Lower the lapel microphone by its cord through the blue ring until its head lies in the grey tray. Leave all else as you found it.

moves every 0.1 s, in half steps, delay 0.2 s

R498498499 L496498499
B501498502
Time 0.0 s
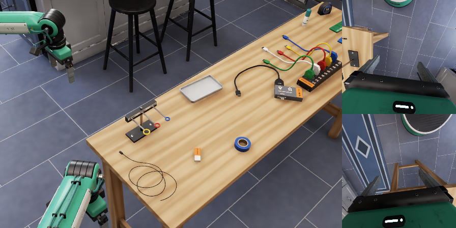C546 R454749381500600500430500572110e442664293 L407729516499600501430499571110e315688525

B503492507
R498498499 B506483514
B510474522
B513465529
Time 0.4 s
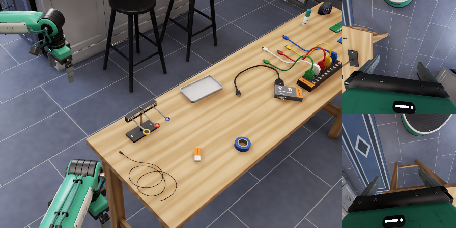C546 R456749383500600500429500570110e447664294 L407729517499600500429499570110e315688523

B516459534
B519452540
L498498499 B522446546
B524442550
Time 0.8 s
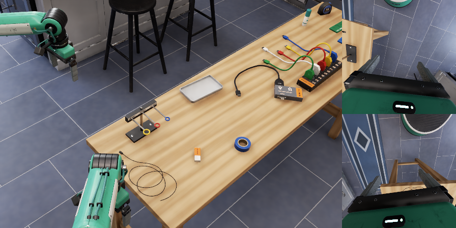C546 R472749390500600500422500563110e471664301 L410729518499600500422499563110e317688516

B526438553
B527436555
B527435556
B527434556
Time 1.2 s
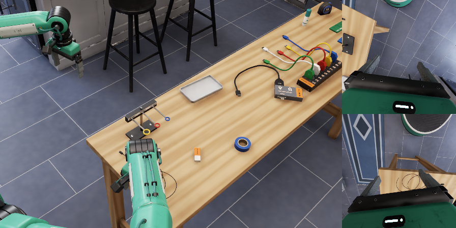C546 R495749405500600500413500550110e507664317 L413729522499600500413499550110e322688505

B527435555
B525439552
B524442549
B522446546
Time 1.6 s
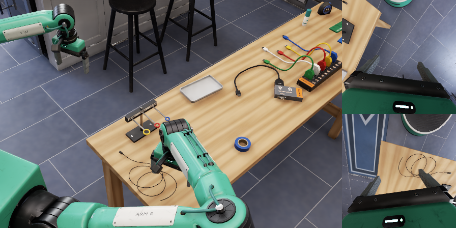C546 R516749424500600500406499535110e542664339 L416729526499600500406499535110e328688495

B520451542
B517457537
B514464530
B511472524
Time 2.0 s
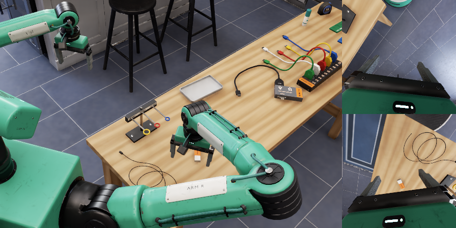C546 R529749441500600500403500523110e566664360 L417729530499600500403499523110e334688488

B507480517
B504489509
hold
hold
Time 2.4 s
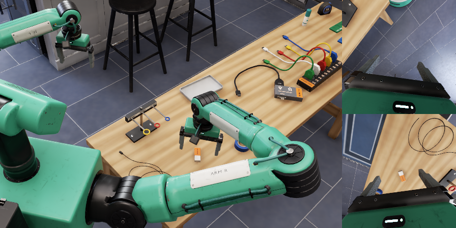C546 R534749448500600500402500518110e575664370 L418729531499600500402499518110e337688485

hold
hold
hold
R497500501504496501497 L507502483501492498494
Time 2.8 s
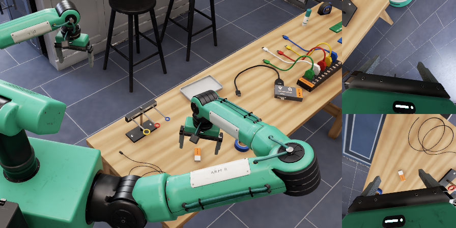C546 R534749448500600500402500518110e575664370 L417729531499600500402499518110e337688485

R494500504510490503491 L515504467501484496484
R494500506515486505500 L525506449504476495500
R495502509519484506493 L535508438504470495489
R494504511521482507500 L541512431504466495500
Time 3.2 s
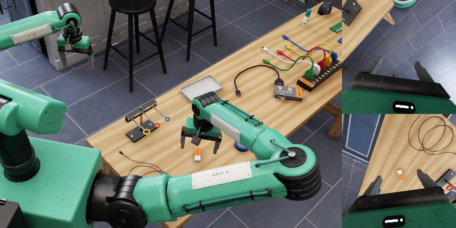C546 R534749449498600505401497513101e576666368 L420730527501600501400500510094e337688485

R494504513521480507494 L542514429504464493489
R494502513522480505500 L540514429502464492500
R494502511522480505493 L539512431502464492489
R493502510521480507500 L539510431502464492500
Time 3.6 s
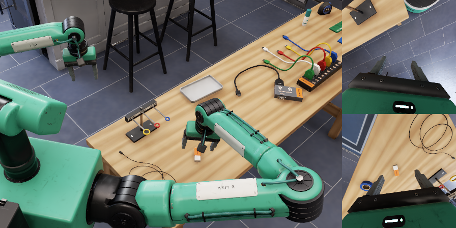C546 R533750453491597521400491497088e581681360 L430733511505600505402506481072e337689485

R493504510521480507494e512634476 L540512429504464493489
R493504510521480507500e502668482 L540512429504464493500
R493504510521480507493e490658486 L541512431504464493488
R493502510521480507500 L539512431502462492500
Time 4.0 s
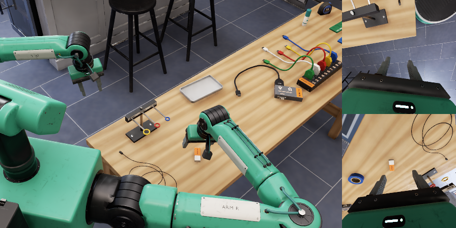C546 R532751455482592533403488480075e583709354 L439736496508599510411512456050e341688486

R493500510521480507494 L539512431502464492489
R493502508521480507500 L540512429504464493500
R493502508522480505494 L542514429504464493496
R493502508522480505500 L550522430504464493500
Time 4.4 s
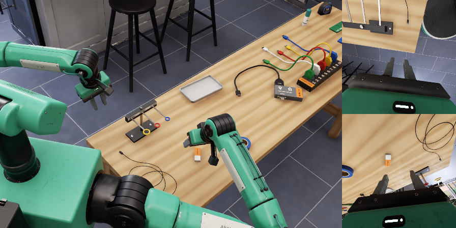C546 R531752458471585544408487464062e578732351 L448739481509598516427517434027e350687487

R491500510521480507493 L556530430502464492497
R491500510521482507500 L560536429502464492500
R491500510521480507493 L565540428504464493497
R493500508521480507500 L564544430504466493500e605510487
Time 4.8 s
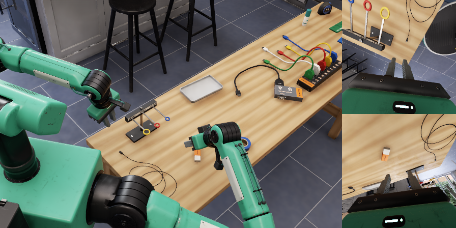C546 R529753460461576551415490449049e574743348 L460745466509597521448523418020e367687487

R491500508523480507495 L562548436504468493500
R491500508521482507500 L551560458502476494500
R491500508519482506496 L541572475501486496500
R491498508517484505500 L528572492501494498500
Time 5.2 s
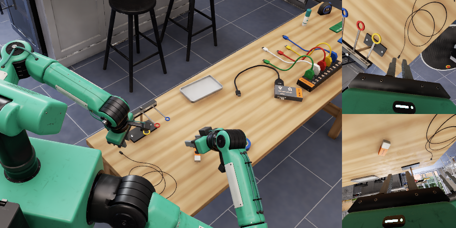C546 R528753462449565556424495436037e569752346 L474757453508596526468527409017e388691484

R492498506513486504500 L519564500501498498500
R493498502510492503500 L510542501
R496498499506496502500 L504522501
L500508500
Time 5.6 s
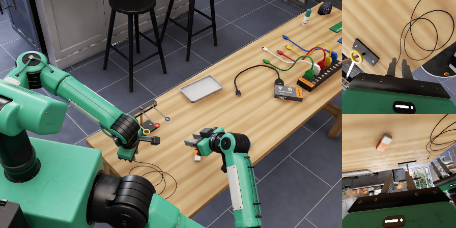C546 R527754464442558557430500428033e566757347 L478770453508596526471527408017e394699483

L501502498
hold
hold
hold
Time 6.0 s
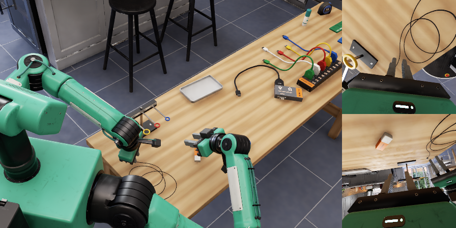C546 R527754464441557557431500428033e565758347 L479771453508596526471528408017e394700483

hold
R496496499 L496496499
L494496498
R497496497
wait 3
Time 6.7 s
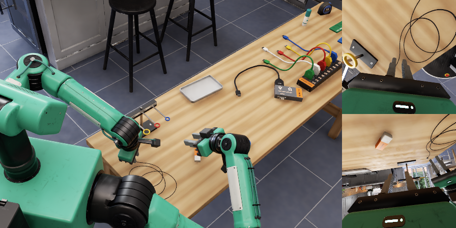C546 R527753464441557557431500428033e565758347 L479771453508596526471528408017e394700483

L498500499
L497502501
L499506504500502500500
L499508504
L497508503500502500500
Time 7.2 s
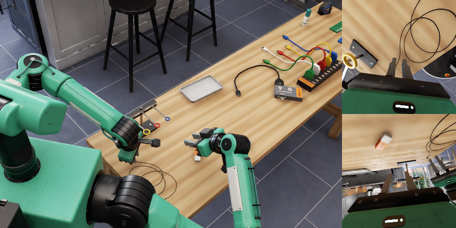C546 R527753463441557557431500428033e565758347 L479772453508596526470528408017e394700483

L497508503500504500500
L497508503
L499508504
L499508504500502500500
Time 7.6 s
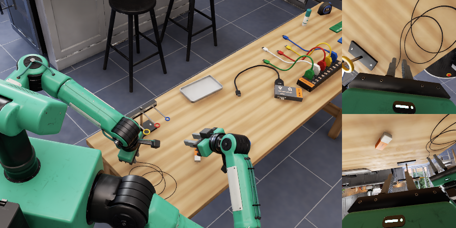C546 R527753463441557557431500428033e565758347 L478774454509596526468527409017e393701484

L497508501
L498508499
L499510497
L499510497
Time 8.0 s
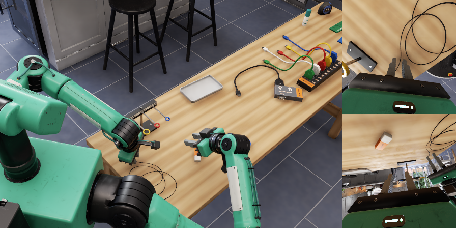C546 R527753464441557557431500428033e565758347 L478776455509596526468527409017e393702484

L498508499
L496508499
L498498499
L498498499
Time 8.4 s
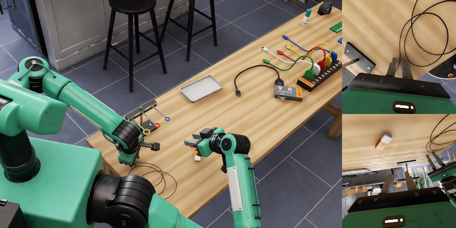C546 R527753463441557557431500428033e565758347 L479778455509596526468527409017e393703484

hold
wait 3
L501498498
L514498496501492498500
L532498493501486498500
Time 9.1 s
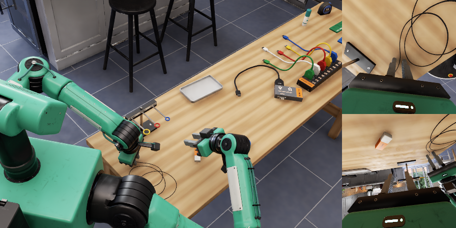C546 R527753463441557557431500428033e565758347 L479778455509596526468527409017e393703483

L544498493502492501500
L547498492502502501500
L545498491500516500500
L538500491496524501500
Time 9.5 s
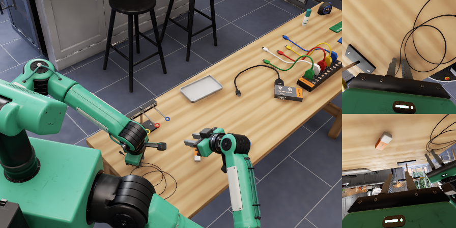C546 R527753463441557557431500428033e565758347 L486778454507596527473528408017e402704480

L532502491484522503500
L524502491474516510500
L517504493469510513500
L508504494469506513500
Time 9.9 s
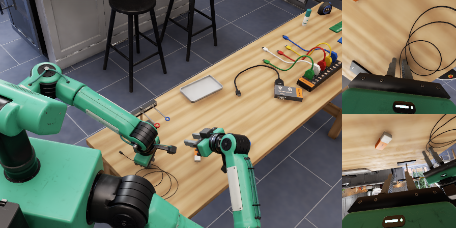C546 R527753463441557557431500428033e565758347 L494778452508598518459520411017e406707478

L501502496480504508500
hold
hold
hold
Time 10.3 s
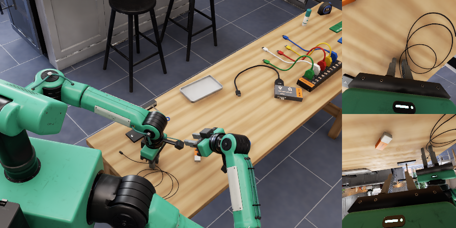C546 R527753464441557557431500428033e565758347 L496779451500600500454500411017e407711477

L498500499
L498500499500500500483
hold
L498502499
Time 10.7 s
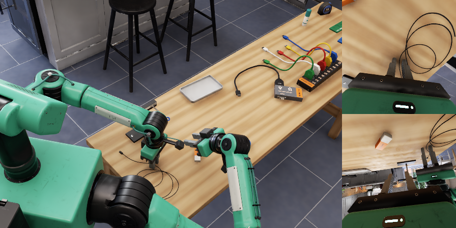C546 R527753463441557557431500428033e565758347 L496779451500600500454500411014e407711477

hold
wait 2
L498498499
L499482497
L501462496
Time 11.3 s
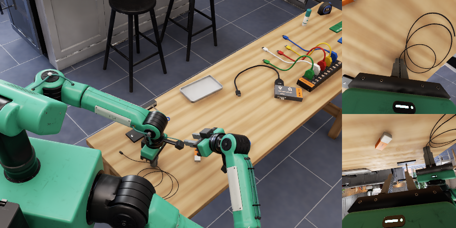C546 R527753463441557557431500428033e565758347 L496779451500600500454500411001e407711477

L502438494500502500500
L504424493500508500500
L504424495500518500500
L505430497500526500500
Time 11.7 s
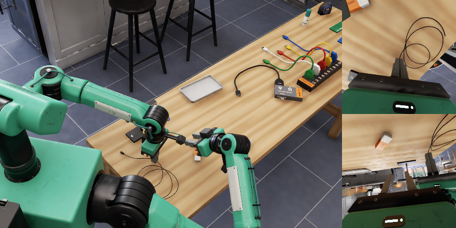C546 R527753463441557557431500428033e565758347 L497768451500600500452500412000e407705477

L504436499500532500500
L504438499500536500500
L504438499500536500500
L504438499500536500500
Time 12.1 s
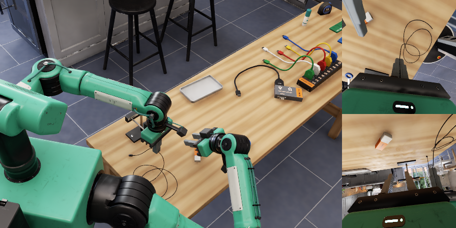C546 R527753464441557557431500428033e565758347 L498754451500600500434500425000e408698477

L504442501500536500500
L503442503500538500500
L504446508500536500500
L505448512500536500500
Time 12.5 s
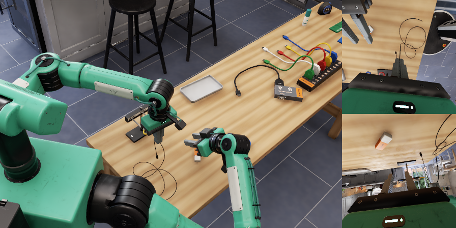C546 R527753463441557557431500428033e565758347 L500742451500600500416500446000e409692476

L506454514500536500500
L505456516501536498500
L505456518501536498500
L504456520500536500500e507470490
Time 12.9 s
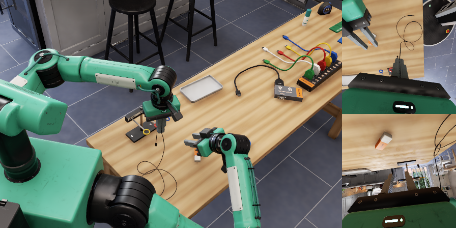C546 R527753463441557557431500428033e565758347 L501733454499600500406500467000e410688474

L505456518500536500500e509458486
L507456517500536500500e507464485
L505456516500536500500e511476487
L505458518500538500500e509472486
